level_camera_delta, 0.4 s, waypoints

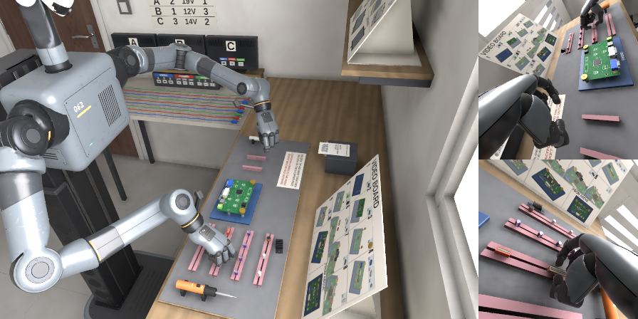R -114 832 606, 0 100 0, 86 0 -51, 5, tips 17 31 107, 25 62 109, 6 44 75, -13 40 67. L 51 740 1024, 0 100 0, -32 0 95, 16, tips 17 -23 108, 26 -69 109, 6 -44 75, -13 -40 66. Base. Camera 1653, -4 61 79, 100 6 0

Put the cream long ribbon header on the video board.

R500500500500500499495t500504500i499493500m500500501r500500501 L500500501500500500501t500499500i500500500m500500499r500500500 B500500500
